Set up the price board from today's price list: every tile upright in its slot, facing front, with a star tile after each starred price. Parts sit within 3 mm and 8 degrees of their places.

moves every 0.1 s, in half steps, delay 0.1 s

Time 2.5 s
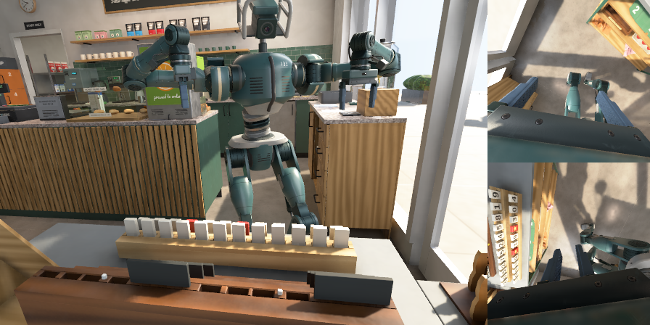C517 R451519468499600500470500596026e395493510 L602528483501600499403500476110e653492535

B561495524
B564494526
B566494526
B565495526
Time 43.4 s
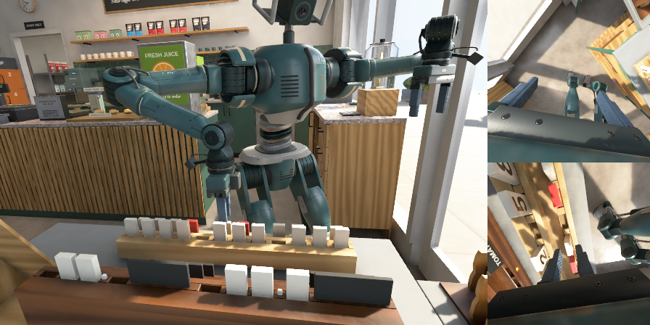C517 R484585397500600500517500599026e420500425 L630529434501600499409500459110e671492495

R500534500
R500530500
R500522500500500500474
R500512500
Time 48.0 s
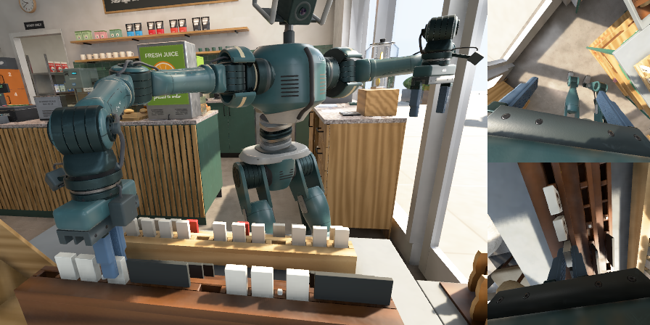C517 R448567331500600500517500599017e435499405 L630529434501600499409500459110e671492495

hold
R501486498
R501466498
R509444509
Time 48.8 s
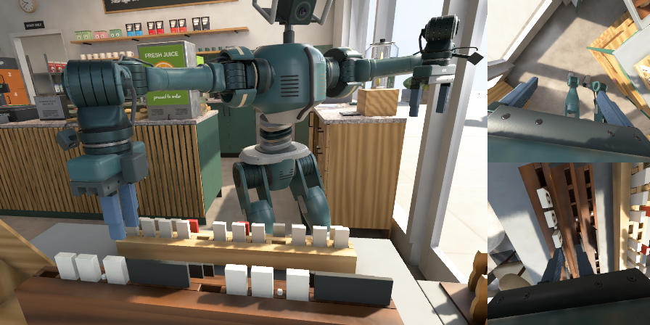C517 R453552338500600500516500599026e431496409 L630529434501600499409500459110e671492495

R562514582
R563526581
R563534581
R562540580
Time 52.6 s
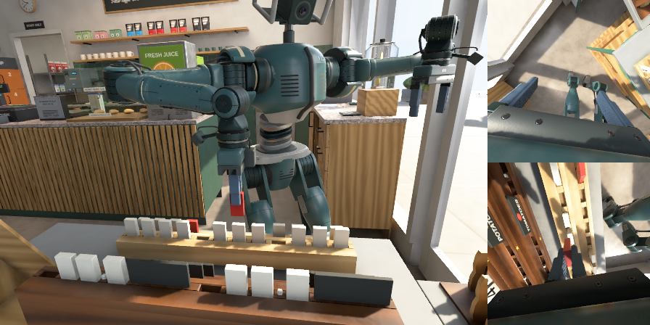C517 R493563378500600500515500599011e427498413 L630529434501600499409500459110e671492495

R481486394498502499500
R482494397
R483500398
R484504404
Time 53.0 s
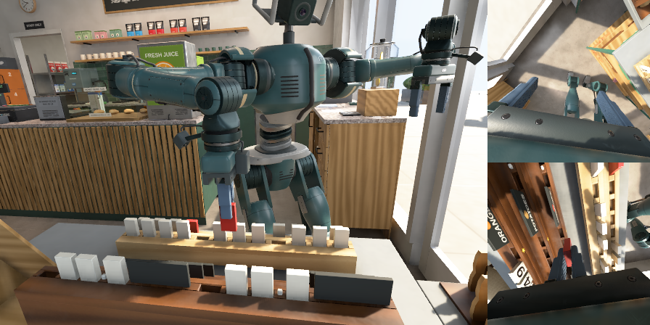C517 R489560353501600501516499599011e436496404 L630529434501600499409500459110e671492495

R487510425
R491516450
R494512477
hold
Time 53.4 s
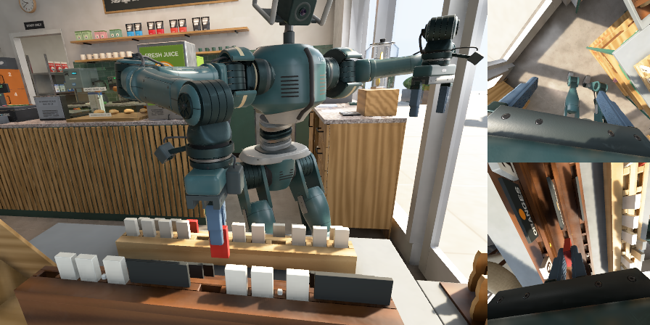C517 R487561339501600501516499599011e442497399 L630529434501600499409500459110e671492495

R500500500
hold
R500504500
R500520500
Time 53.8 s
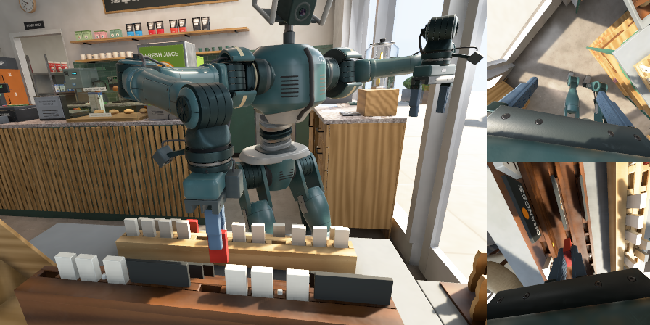C517 R487562338501600500516500599011e442497399 L630529434501600499409500459110e671492495

R499536502
R499548502
R499554502
R500546500e505504496
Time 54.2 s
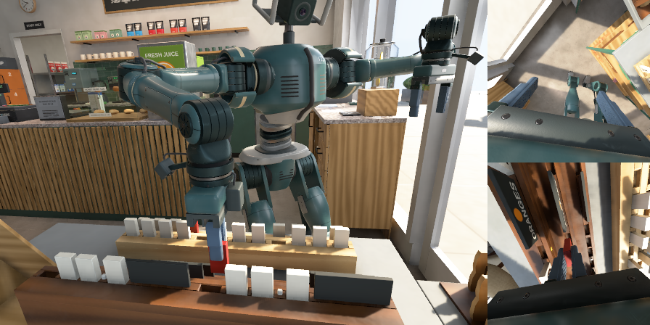C517 R487569338500600500516500599011e443499398 L630529434501600499409500459110e671492495

R500534500e505500496
R500524500e504504498
R499522502
R500514500
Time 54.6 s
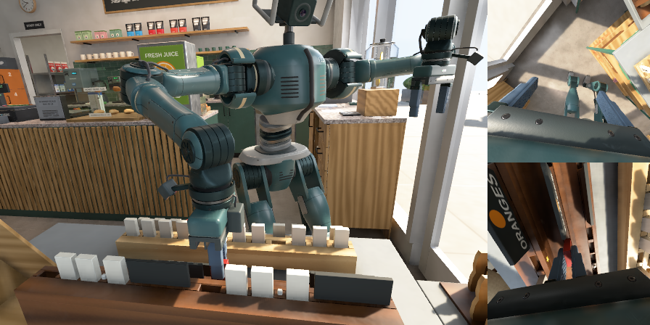C517 R487577338500600500516500599011e444500397 L630529434501600499409500459110e671492495

hold
hold
R500500500500500500515
hold
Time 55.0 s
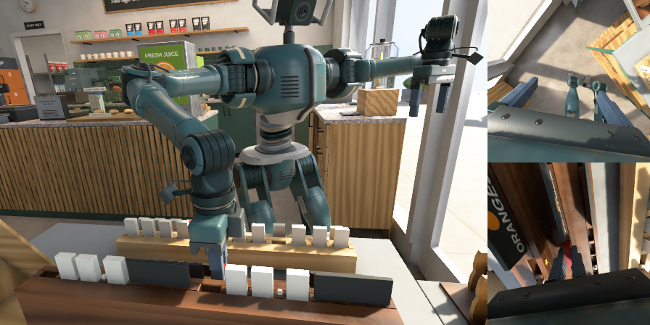C517 R487578338500600500516500599011e444501397 L630529434501600499409500459110e671492495

hold
R500500500
R500488500
R500468500
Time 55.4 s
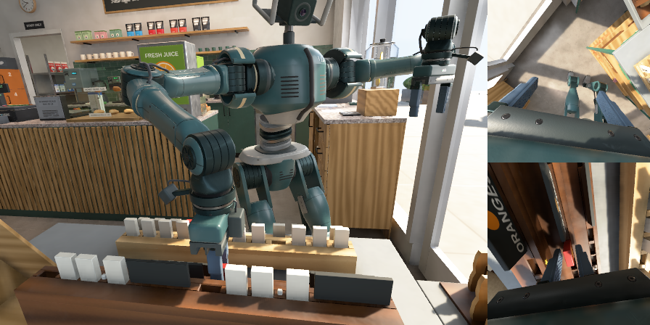C517 R487578338500600500516500599026e444501397 L630529434501600499409500459110e671492495

R494442508
R483424525
R468426546
R454446566
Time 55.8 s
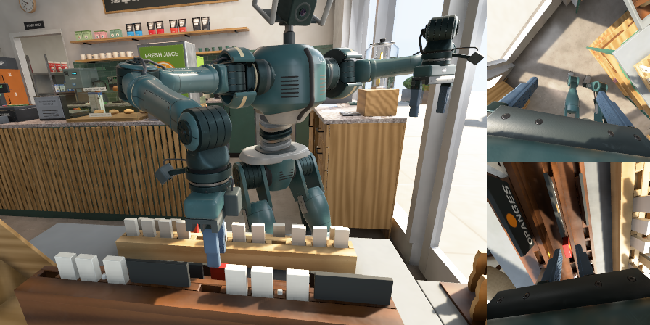C517 R485567341500600500516500599026e440498400 L630529434501600499409500459110e671492495

R442472579
R439492584
R437504587502500501500
R439512587
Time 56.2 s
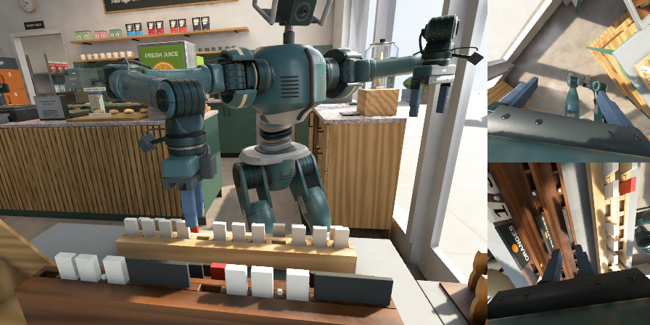C517 R472560358500600499516500599026e423498420 L630529434501600499409500459110e671492495

R441518585
R441524585
R439526584
R439528584e477508603
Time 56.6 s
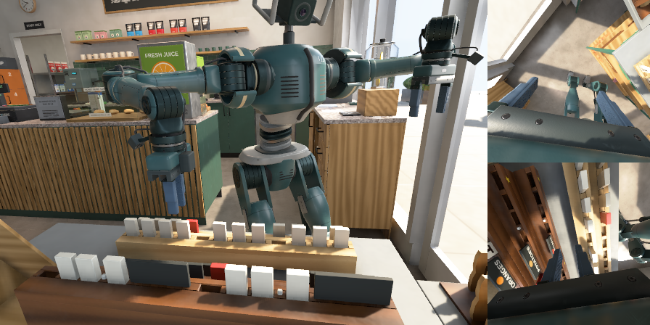C517 R461564374500600500516500599026e416500435 L630529434501600499409500459110e671492495

R440530583e485508602
R443536582e492506602
R445544579502500501500e498500594
R450552572e503496580
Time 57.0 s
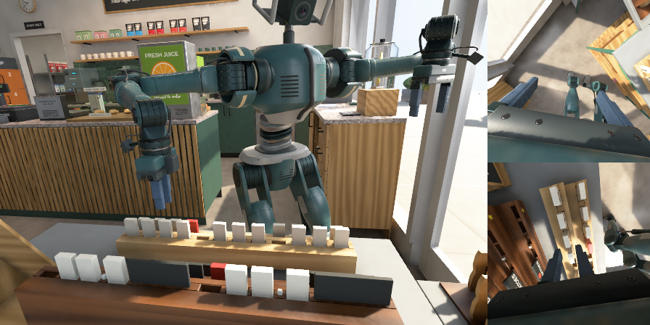C517 R448570392500600500516500599026e412501457 L630528434501600499409500459110e671492495

R459552555e505496552
R477548533e503498524
R490534515
hold
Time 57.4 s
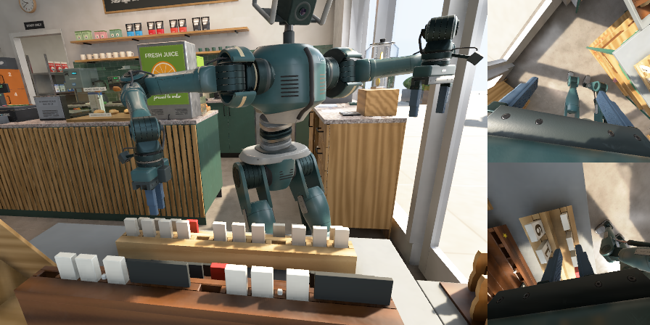C517 R439581403500600500516500599026e413501469 L630529434501600499409500459110e671492495

hold
hold
R501512498
R503524500
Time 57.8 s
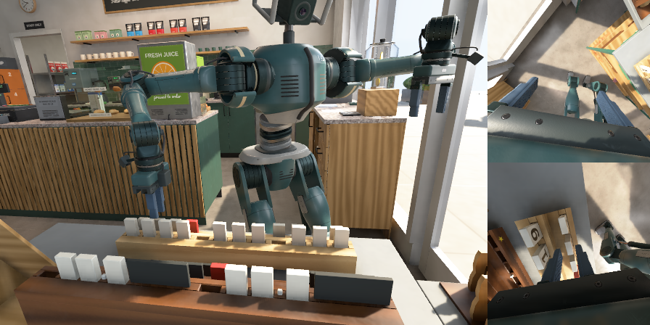C517 R439583404500600500516500599026e413501469 L630529434501600499409500459110e671492495

R503532500
R502536501498500499500
R500532500e500508490
R500522500500500500474e500510493
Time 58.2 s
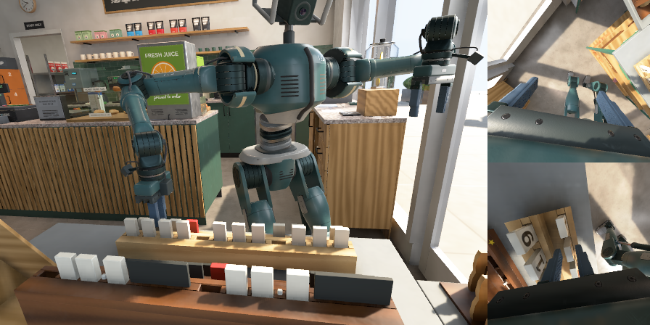C517 R439590404500600500516500599026e412501466 L630529434501600499409500459110e671492495

R501512498e499504494
R500506500
hold
hold
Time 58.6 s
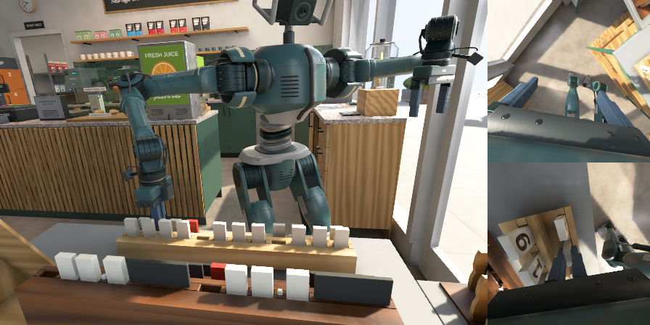C517 R439593404500600500516500599011e412502465 L630529434501600499409500459110e671492495

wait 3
R500478500
R501452498
R506426492e502494521
R513412485e501498516
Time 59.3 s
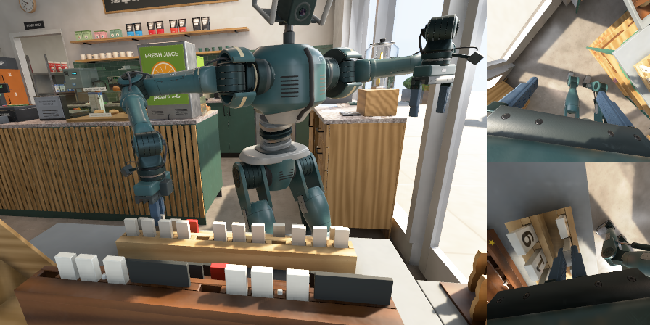C517 R439588404500600500517500599011e413501467 L630529434501600499409500459110e671492495

R526408469e499500487
R539416454e495500458
R550430439e495502431
R557444432e500504410
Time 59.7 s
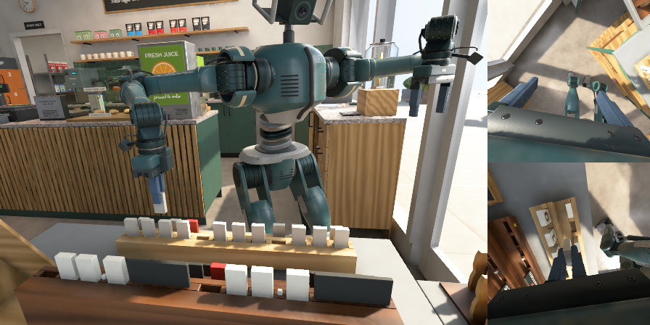C517 R444569398500600500516500599011e412501465 L630529434501600499409500459110e671492495

R561458426
R564470423
R566478419
R569486419
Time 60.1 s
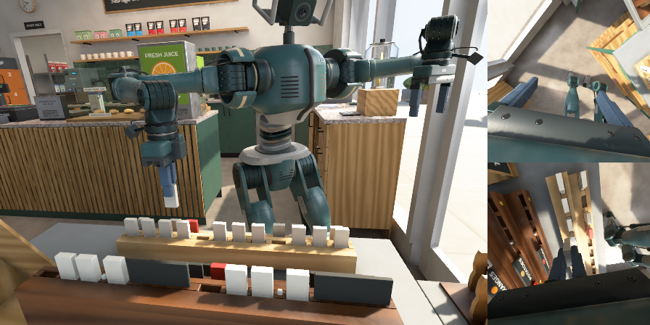C517 R457559383500600500516500599011e414500444 L630529434501600499409500459110e671492495

R568492420498500499500
R569494419
R568496420e551488409
R569498419e558484409 Le500494503
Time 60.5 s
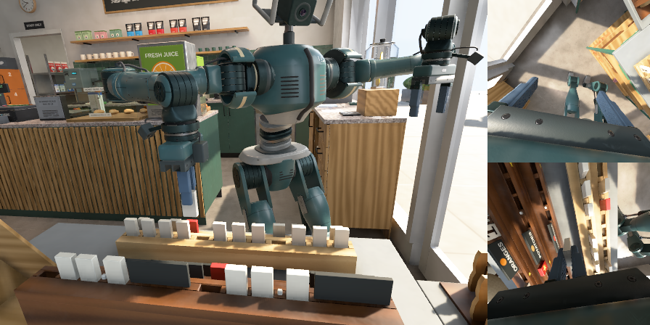C517 R472557366500600500516500599011e422499422 L630529434501600499409500459110e671492495

R567500418e564486418
R567504418
R565510421
R560516427
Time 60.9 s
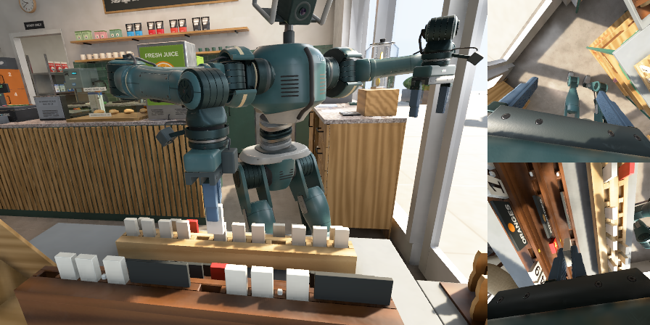C517 R487557349500600500516500599011e436496404 L630529434501600499409500459110e671492495

R544522448
R527526468
R510518485
R502508497
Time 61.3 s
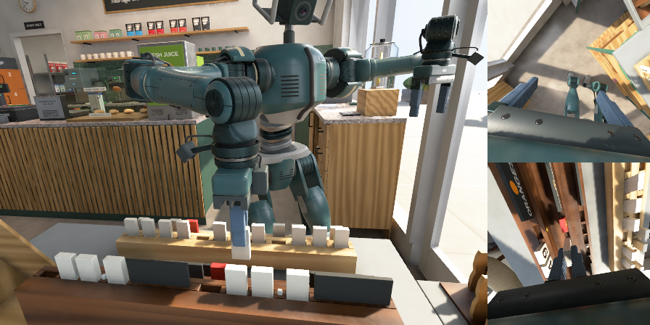C517 R497561337500600500516500599011e448497394 L630529434501600499409500459110e671492495

hold
hold
hold
hold
R497518500501500498500
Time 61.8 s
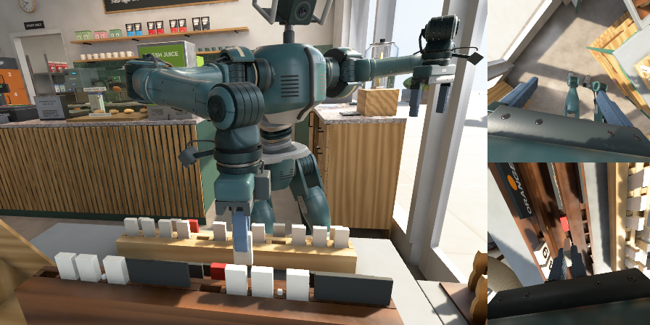C517 R497562337500600500516500599011e448498394 L630529434501600499409500459110e671492495

R497538500
R499552502
R500552500
R500544500
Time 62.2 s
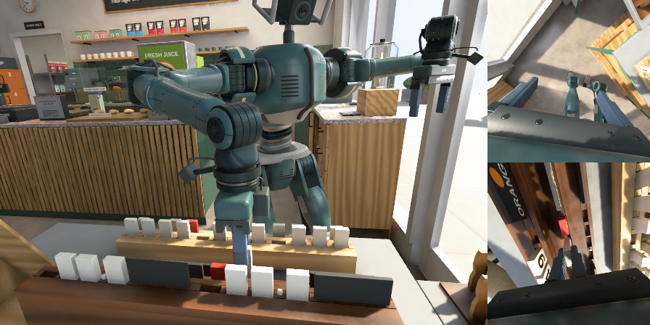C517 R497570337501600501516499599011e449500394 L630529434501600499409500459110e671492495

R500534500
R500526500
R499524502
R499516502
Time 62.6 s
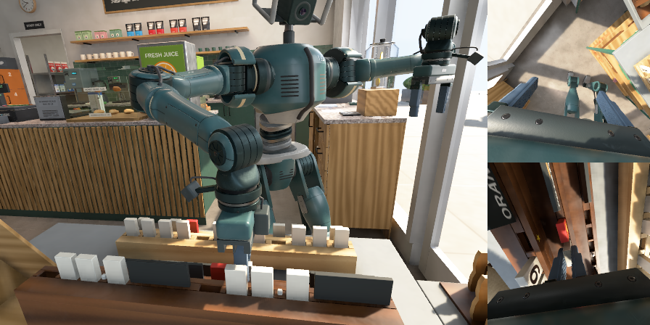C517 R497578337501600500516500599011e450503393 L630529434501600499409500459110e671492495

hold
hold
R499500502502500501515
hold
hold
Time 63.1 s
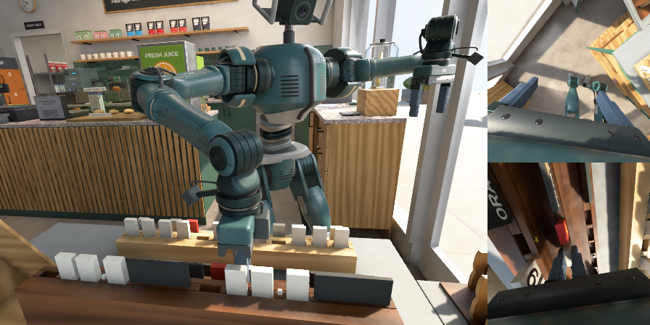C517 R497578337501600500516500599012e450504393 L630529434501600499409500459110e671492495

hold
R501488498
R501468498
R507444507e489472505
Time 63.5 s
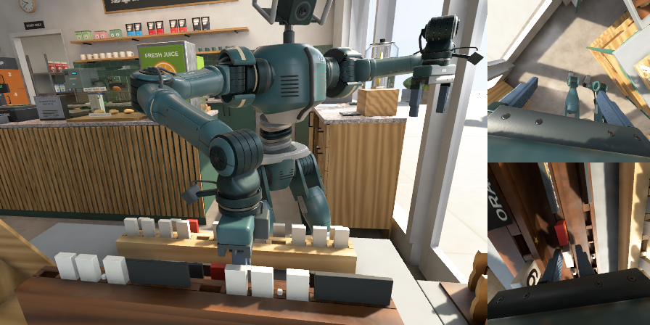C517 R497578337500600501516499599026e450503393 L630529434501600499409500459110e671492495

R517428521
R535434541
R553460561
R561490574
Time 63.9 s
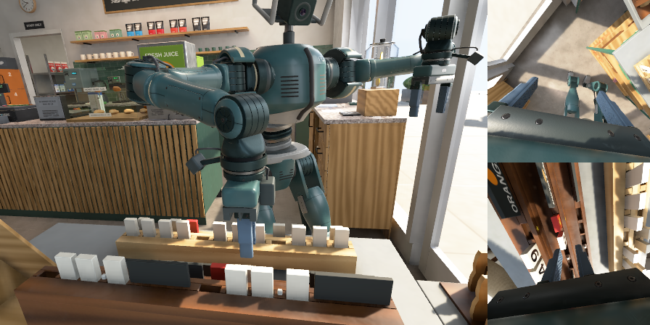C517 R501565342500600500516500599026e448498394 L630529434501600499409500459110e671492495

R563510578
R563524578
R563530578
R562532575
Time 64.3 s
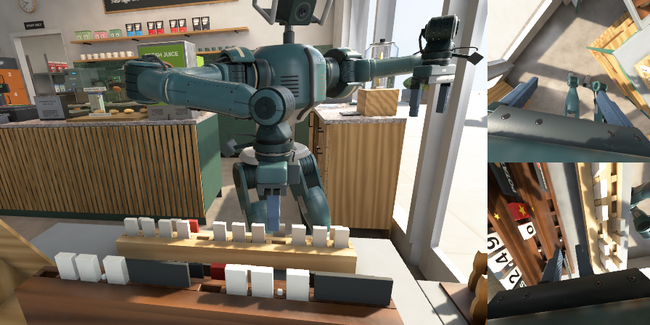C517 R513565358500600500516500599026e448498394 L630529434501600499409500459110e671492495

R559536573500500500500e533506481
R548536560e531506483
R533532540e522514489
R517524521e515510493
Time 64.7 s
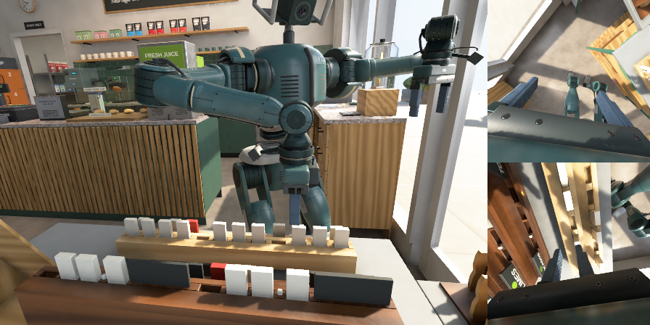C517 R525573373499600500516500599026e454500391 L630529434501600499409500459110e671492495

Re507504497
hold
R500500500
hold
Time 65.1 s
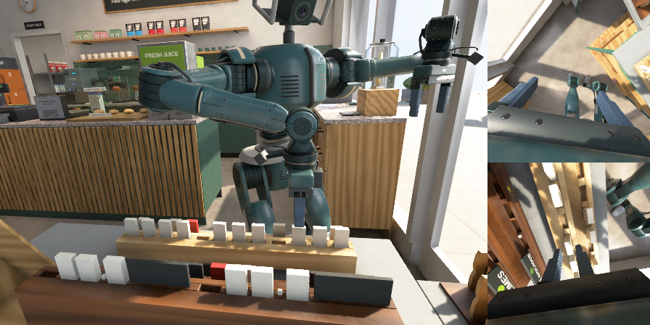C517 R527576376499600500516500599026e456502390 L630529434501600499409500459110e671492495

R500506500
R500516500
R500526500
R500534500
